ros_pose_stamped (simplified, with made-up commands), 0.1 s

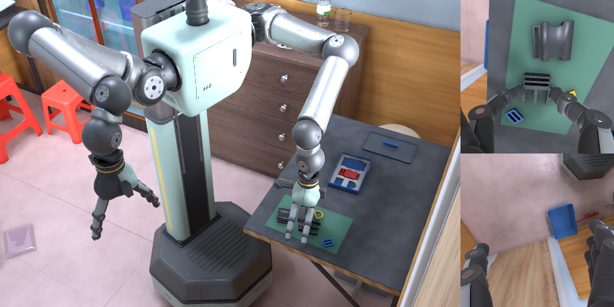R 361 -528 1135, 0 0 -100, 0 100 0, 126, tips 0 -75 145, 23 74 147, 0 74 147, -23 74 147. L 520 -50 851, 0 1 -100, -41 91 1, 32, tips 0 26 145, 23 -102 129, 0 -24 147, -23 -103 129. Base. Camera 1080 -859 1972, -55 51 -66, 71 71 -4
right_pose: {position: {x: 0.3606, y: -0.5276, z: 1.1354}, orientation: {x: 0.000, y: -1.000, z: -0.001, w: 0.001}}
right_gripper: {position: 0.1261}
right_thumb: {thumb_x: 0.0000, thumb_y: -0.0753, thumb_z: 0.1451}
right_index: {index_x: 0.0230, index_y: 0.0736, index_z: 0.1467}
right_middle: {middle_x: 0.0000, middle_y: 0.0736, middle_z: 0.1467}
right_ring: {ring_x: -0.0230, ring_y: 0.0737, ring_z: 0.1467}
left_pose: {position: {x: 0.5204, y: -0.0495, z: 0.8509}, orientation: {x: 0.208, y: -0.978, z: -0.003, w: 0.001}}
left_gripper: {position: 0.0324}
left_thumb: {thumb_x: 0.0000, thumb_y: 0.0260, thumb_z: 0.1449}
left_index: {index_x: 0.0230, index_y: -0.1023, index_z: 0.1290}
left_middle: {middle_x: 0.0000, middle_y: -0.0241, middle_z: 0.1468}
left_ring: {ring_x: -0.0230, ring_y: -0.1029, ring_z: 0.1289}
base: {forward: 0.0000, left: 0.0000, turn_left: 0.000}

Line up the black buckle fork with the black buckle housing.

right_pose: {position: {x: 0.3605, y: -0.5265, z: 1.1359}, orientation: {x: 0.000, y: -1.000, z: -0.001, w: 0.001}}
left_pose: {position: {x: 0.5209, y: -0.0526, z: 0.8511}, orientation: {x: 0.209, y: -0.978, z: -0.001, w: -0.001}}
left_gripper: {position: 0.0328}
left_thumb: {thumb_x: 0.0000, thumb_y: 0.0265, thumb_z: 0.1448}
left_index: {index_x: 0.0230, index_y: -0.1024, index_z: 0.1289}
left_middle: {middle_x: 0.0000, middle_y: -0.0242, middle_z: 0.1467}
left_ring: {ring_x: -0.0230, ring_y: -0.1025, ring_z: 0.1286}
base: {forward: -0.0001, left: 0.0000, turn_left: -0.001}
